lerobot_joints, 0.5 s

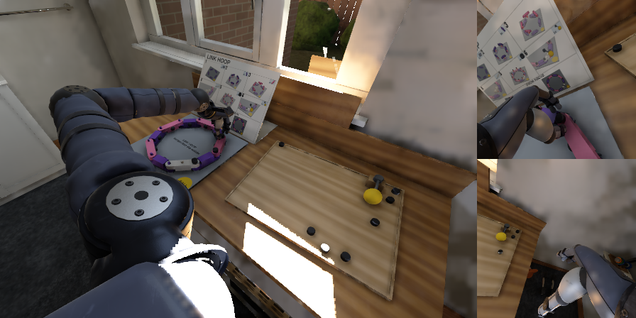R joints 111 36 -80 112 79 -96 74, 500 -97 1061, 0 0 -100, 100 0 0, 96, tips 15 -12 123, 21 106 124, 4 106 125, -13 107 122, -28 104 102. L joints 74 100 -92 89 75 -38 30, 423 668 791, 1 0 -100, -87 -49 0, 31, tips 15 -24 125, 24 -70 126, 6 -70 125, -10 -40 66, -21 -39 60. Torso joints 568. Head 56 43. Camera 97 69 1284, 41 60 -69, 83 -56 0
{"right_j1.pos": 111.4, "right_j2.pos": 36.1, "right_j3.pos": -79.7, "right_j4.pos": 111.7, "right_j5.pos": 78.7, "right_j6.pos": -95.6, "right_j7.pos": 74.0, "right_grip.pos": 100, "right_thumb_x.pos": 14.9, "right_thumb_y.pos": -12.0, "right_thumb_z.pos": 123.1, "right_index_x.pos": 21.1, "right_index_y.pos": 105.6, "right_index_z.pos": 124.2, "right_middle_x.pos": 3.9, "right_middle_y.pos": 106.3, "right_middle_z.pos": 125.3, "right_ring_x.pos": -12.5, "right_ring_y.pos": 106.7, "right_ring_z.pos": 121.6, "right_little_x.pos": -28.1, "right_little_y.pos": 104.4, "right_little_z.pos": 102.2, "left_j1.pos": 74.5, "left_j2.pos": 99.6, "left_j3.pos": -92.0, "left_j4.pos": 89.3, "left_j5.pos": 74.7, "left_j6.pos": -38.3, "left_j7.pos": 29.6, "left_grip.pos": 32, "left_thumb_x.pos": 14.8, "left_thumb_y.pos": -24.1, "left_thumb_z.pos": 124.7, "left_index_x.pos": 23.6, "left_index_y.pos": -70.0, "left_index_z.pos": 125.6, "left_middle_x.pos": 6.0, "left_middle_y.pos": -70.4, "left_middle_z.pos": 125.0, "left_ring_x.pos": -9.9, "left_ring_y.pos": -40.1, "left_ring_z.pos": 65.9, "left_little_x.pos": -21.1, "left_little_y.pos": -38.7, "left_little_z.pos": 59.6, "t1.pos": 567.8, "pan.pos": 55.8, "tilt.pos": 43.2}

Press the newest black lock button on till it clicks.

{"right_j1.pos": 111.4, "right_j2.pos": 36.1, "right_j3.pos": -79.6, "right_j4.pos": 111.8, "right_j5.pos": 78.7, "right_j6.pos": -95.6, "right_j7.pos": 74.0, "right_grip.pos": 100, "right_thumb_x.pos": 14.9, "right_thumb_y.pos": -12.0, "right_thumb_z.pos": 123.1, "right_index_x.pos": 21.1, "right_index_y.pos": 105.6, "right_index_z.pos": 124.3, "right_middle_x.pos": 3.9, "right_middle_y.pos": 106.3, "right_middle_z.pos": 125.3, "right_ring_x.pos": -12.6, "right_ring_y.pos": 106.7, "right_ring_z.pos": 121.6, "right_little_x.pos": -28.2, "right_little_y.pos": 104.3, "right_little_z.pos": 102.2, "left_j1.pos": 74.3, "left_j2.pos": 99.6, "left_j3.pos": -92.1, "left_j4.pos": 89.3, "left_j5.pos": 74.7, "left_j6.pos": -38.0, "left_j7.pos": 29.7, "left_grip.pos": 22, "left_thumb_x.pos": 14.7, "left_thumb_y.pos": -30.0, "left_thumb_z.pos": 124.7, "left_index_x.pos": 23.6, "left_index_y.pos": -64.0, "left_index_z.pos": 125.6, "left_middle_x.pos": 6.0, "left_middle_y.pos": -66.4, "left_middle_z.pos": 126.0, "left_ring_x.pos": -9.9, "left_ring_y.pos": -39.8, "left_ring_z.pos": 66.2, "left_little_x.pos": -20.9, "left_little_y.pos": -38.7, "left_little_z.pos": 59.7, "t1.pos": 567.8, "pan.pos": 55.6, "tilt.pos": 43.3}
